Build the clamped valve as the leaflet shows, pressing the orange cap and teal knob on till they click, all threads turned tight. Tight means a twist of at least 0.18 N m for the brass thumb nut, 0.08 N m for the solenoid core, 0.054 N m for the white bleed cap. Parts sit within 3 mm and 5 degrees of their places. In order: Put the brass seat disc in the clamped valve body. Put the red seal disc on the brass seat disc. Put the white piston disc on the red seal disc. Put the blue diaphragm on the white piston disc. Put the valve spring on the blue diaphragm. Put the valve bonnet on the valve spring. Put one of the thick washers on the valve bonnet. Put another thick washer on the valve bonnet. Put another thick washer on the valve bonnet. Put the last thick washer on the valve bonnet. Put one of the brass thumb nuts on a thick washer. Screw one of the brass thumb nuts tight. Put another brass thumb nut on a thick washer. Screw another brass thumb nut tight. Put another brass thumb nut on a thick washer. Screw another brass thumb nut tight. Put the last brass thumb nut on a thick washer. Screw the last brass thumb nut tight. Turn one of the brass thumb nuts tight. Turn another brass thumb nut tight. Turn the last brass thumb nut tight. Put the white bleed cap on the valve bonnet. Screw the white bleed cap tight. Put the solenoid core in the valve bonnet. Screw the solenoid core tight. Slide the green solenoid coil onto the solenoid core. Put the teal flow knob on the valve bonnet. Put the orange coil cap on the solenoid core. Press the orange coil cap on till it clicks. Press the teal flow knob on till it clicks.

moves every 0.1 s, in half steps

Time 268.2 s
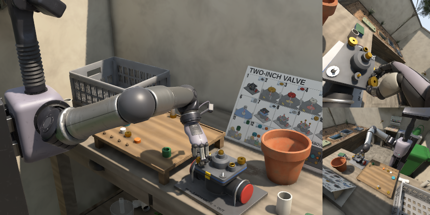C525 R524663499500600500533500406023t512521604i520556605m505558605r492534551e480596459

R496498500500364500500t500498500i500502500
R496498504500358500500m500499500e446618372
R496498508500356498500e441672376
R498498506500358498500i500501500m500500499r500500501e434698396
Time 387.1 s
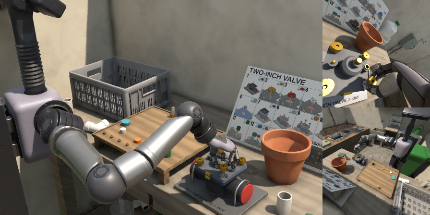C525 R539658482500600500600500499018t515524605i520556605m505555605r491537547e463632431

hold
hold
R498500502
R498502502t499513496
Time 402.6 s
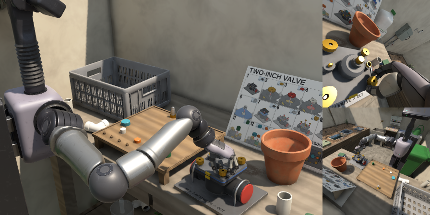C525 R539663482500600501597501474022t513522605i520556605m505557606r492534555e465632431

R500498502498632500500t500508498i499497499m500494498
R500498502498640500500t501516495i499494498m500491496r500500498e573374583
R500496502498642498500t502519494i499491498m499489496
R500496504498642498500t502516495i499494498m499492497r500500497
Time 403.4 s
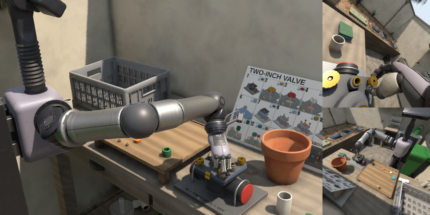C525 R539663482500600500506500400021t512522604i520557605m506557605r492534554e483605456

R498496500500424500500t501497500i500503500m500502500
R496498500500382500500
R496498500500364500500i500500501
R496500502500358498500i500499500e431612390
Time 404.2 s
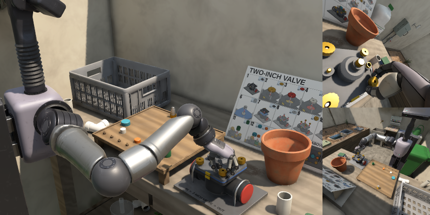C525 R539663483499600501598501481023t513522604i520557605m505558606r492534555e466629432

R498496496498452496500t500504500i500497500m500500499
R498498500498518498500i500499500m500498499
R498498502500574500500t500510497i499496499m500494498r500500498
R500500502500612502500t501513496i499494498m500492498
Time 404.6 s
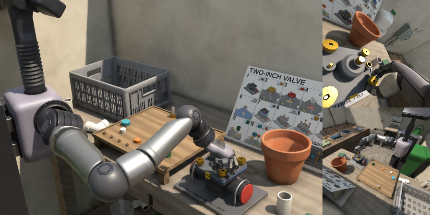C525 R539663482500600501597501474019t512524604i520556605m505556605r492534555e465632432

R500500502500632500500r500500497
R500498500498638500500t502512497i499493499m500492498
R500498502498642500500t502513496i499493498r500500498
R500498502498642500500t502515495i499492498m499492497r500500498
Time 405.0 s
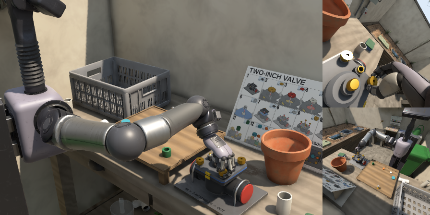C525 R539663482499600501562501422019t513524604i520555605m506555605r492534552e475612443

R498498502498636498500t501512497i499494499m499494498
R498498504498602498500t500504499i500499500m500498499r500500501e541462581
R498498504498556498500t500499500i500501500m501501500
R498498502500486498500t500498500i500503500m501503500e492484498
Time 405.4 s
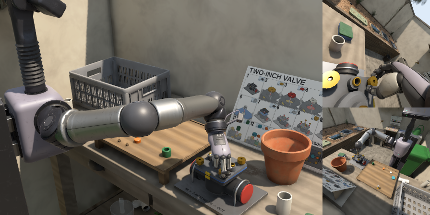C525 R539663482500600500506500400021t512522604i521556605m506557605r492534552e483604456

R496498500500424500500t501497500i500504500m500503500
R496498500500382500500
R496498500500364500500t500499500i500501500
R496498504500358498500e431614388
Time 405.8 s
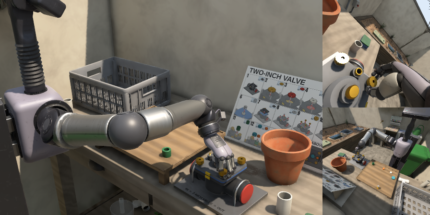C525 R539663482499600501560501420026t513520604i520559605m505559605r492534553e477606446

R498498506500358498500
R498498506500358496500e429664420
R500496502498366496500t500504500i499496500m500496500r500500503
R498498496496402496500i499495500m500495500
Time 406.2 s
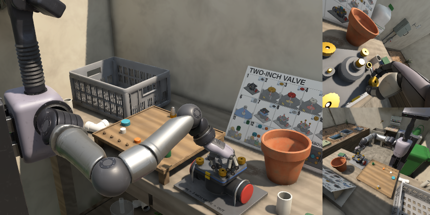C525 R539663483499600502596501474025t513521604i520558605m505559605r492534553e466629432

R498496494496452496500t500504500i500495500m500499500
R498498500498518498500i500499499m500499499
R498498502500574500500t500510497i499495498m500495498r500500498
R500500502500612502500t501518494i498492497m499491496
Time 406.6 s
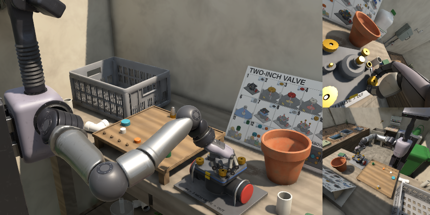C525 R539663482500600501597501474020t513524604i520556605m505557605r492534554e465631431

R500498502500632500500t502518494i499491498r500500497
R500498500498640500500t502518494i499490497m500490496
R500498500498642498500m500491497r500500498
R500498500498642498500r500500498
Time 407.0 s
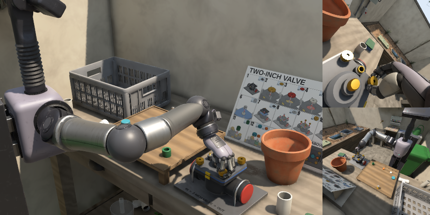C525 R539663482499600501555501416018t513524604i521555605m505556604r492534552e475613442

R498498502498636498500t501514496i498493498m500494498
R498498502500602500500t500505499i499498500m500498500r500500501e541458581
R498496502500556500500t500499500i500501500m500501500
R496496502500486500500t500498500i500502500m500502500e492482498
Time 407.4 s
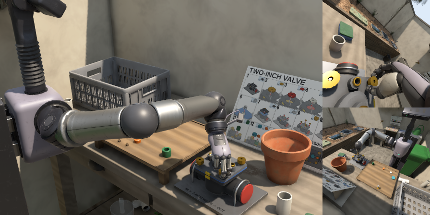C525 R540663482500600500506500400021t512523604i520556605m505557605r492534552e483605456

R496498500500424498500t501498500i500503500m500502500
R496498500500382498500i500502500
R496498500500364498500
R496498502500358498500
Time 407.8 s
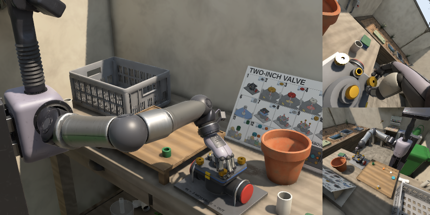C525 R539663482500600501560501420025t513520604i520558605m505558605r492534552e477608446

R498498506500358498500
R498498506498358498500m500500499e428658424
R498498504498364496500
R498498500496400496500t500499500i500501500m500501500r500500501
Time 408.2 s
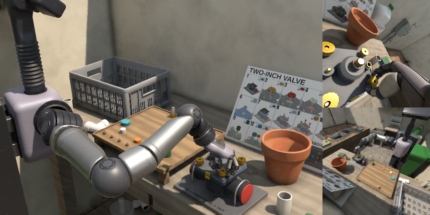C525 R539663483499600501598501482025t513521604i520558605m505559604r492534552e466629432

Rm500500501
Rr500500501
Rr500500502
hold
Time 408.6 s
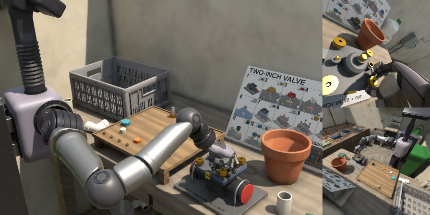C525 R539663482500600500600500498026t513520604i521559605m505559605r492534554e463636431

Rt500499500m500501500
Rt500504500i499497500m500496500r500500501
R500498502500502500500t500505500i499496500m500495500
R500498502500510500500m500495500
R500500502500544500500t499500500i500501500m500499500
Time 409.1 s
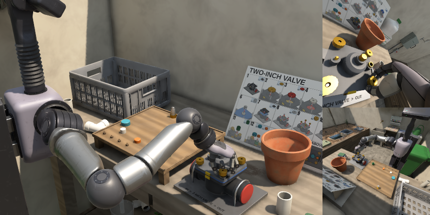C525 R539663482500600500600500497021t513522605i520556605m505556606r492534555e463636431

R498500502500582500500t500507498i500498499m500497498r500500499
R498500502500614500500t501515496i499494499m500493497r500500497
R500498502500630500500t503519494i499491498m500490496e568370562
R500498502500638500500
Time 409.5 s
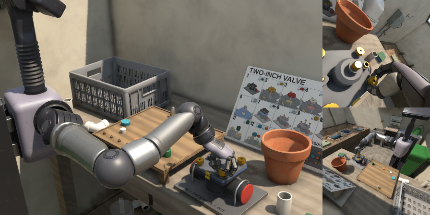C525 R539663482499600501587501450019t512524604i520556605m506556605r492534553e470622435

R500498504500642498500t503519494i499490497m499489496r500500498
R500498504498644498500m499490496r500500498
R500498504498636498500t502515495i499493498m499493497
R500498504498602500500t501505499i499498500m500498500r500500501e541462581
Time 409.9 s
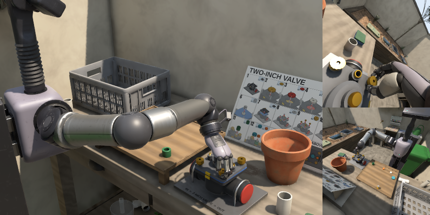C525 R539663482500600501529501404018t512524604i520555605m505554605r492534551e480607451

R500498504500556498500t500499500i500501500m501502500e519472547
R498498502500486498500t501498500i500503500m501503500
R498498500500424498500t501497500i500503500m501503500
R498498500500382500500m500502500
